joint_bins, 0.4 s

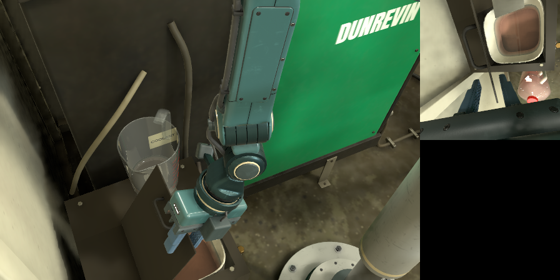R joints -27 65 119 -9 -27 69, 380 234 151, 30 31 -90, -64 -64 -43, 35. Camera 246 486 821, 20 -56 -81, -93 -36 1

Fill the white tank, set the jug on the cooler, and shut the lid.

146 164 142 104 73 89 81
